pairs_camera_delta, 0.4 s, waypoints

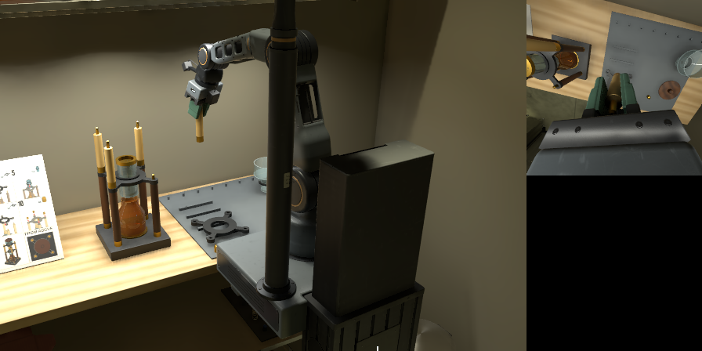R -195 -191 1677, -31 74 60, 62 -32 72, 21. Base. Camera 880, 2 -91 -41

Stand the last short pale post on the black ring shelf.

position x=-92 y=+72 z=-116 rotation rx=-0.2 ry=-8.5 rz=-3.7 grip=-21 | base forward=+0 left=+0 turn_left=+0.0
